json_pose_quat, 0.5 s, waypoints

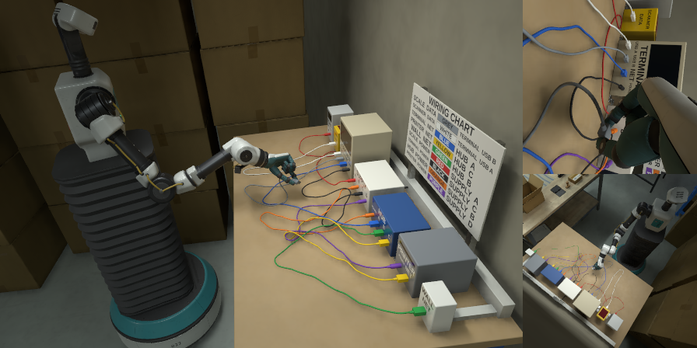R 606 -409 924, 45 -56 -69, 78 63 0, 4, tips 14 33 124, 15 60 126, 7 45 63, -10 43 56, -22 42 51. Base. Camera 176 -1424 1658, 25 81 -53, 93 -35 -10
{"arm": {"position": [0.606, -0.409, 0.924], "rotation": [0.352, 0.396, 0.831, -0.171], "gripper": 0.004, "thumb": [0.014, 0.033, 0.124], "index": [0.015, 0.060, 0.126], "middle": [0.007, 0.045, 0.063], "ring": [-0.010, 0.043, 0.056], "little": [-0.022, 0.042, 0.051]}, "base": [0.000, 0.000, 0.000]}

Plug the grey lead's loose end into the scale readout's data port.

{"arm": {"position": [0.667, -0.311, 0.934], "rotation": [0.371, 0.267, 0.882, -0.113], "gripper": 0.000, "thumb": [0.018, 0.060, 0.114], "index": [0.021, 0.032, 0.114], "middle": [0.007, 0.044, 0.064], "ring": [-0.010, 0.043, 0.055], "little": [-0.021, 0.041, 0.052]}}
